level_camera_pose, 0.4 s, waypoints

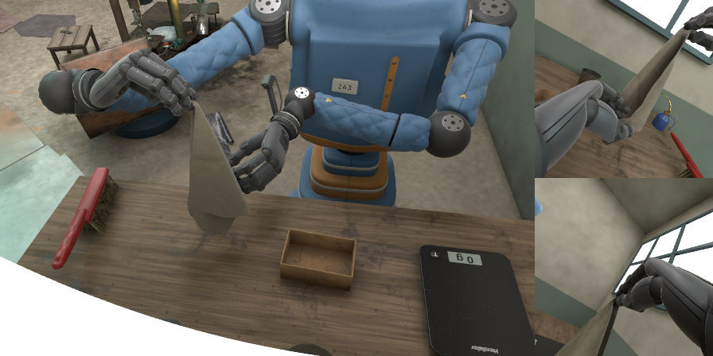R -134 318 486, 86 39 -31, 37 -92 -14, 0, tips 16 42 124, 24 52 125, 6 50 126, -13 48 121. L -89 518 538, -87 36 -34, -30 16 94, 21, tips 17 -28 124, 25 -65 125, 6 -66 125, -14 -66 121. Camera 1478, -3 71 71, 100 4 0
R467579371586539469537408486000t500500500i500500500m500500500r500500500 L478630384413536466470516594021t500500500i500500500m500500500r500500500

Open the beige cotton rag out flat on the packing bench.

R467579371586540469537408486000t503522491i499486494m500492496 L477630384413536466470516594006t500492500i499509500m500509500r501509500
